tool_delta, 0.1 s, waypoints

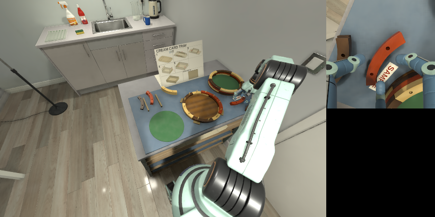R 565 635 571, -1 100 -1, -44 0 90, 59, tips 0 -38 147, 32 19 146, -33 19 147. Base. Head -22 53. Camera 696, 0 80 60, 100 0 0

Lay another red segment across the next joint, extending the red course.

R500500502500500500498t500502500i498499500m502499500 B500501500 E502500
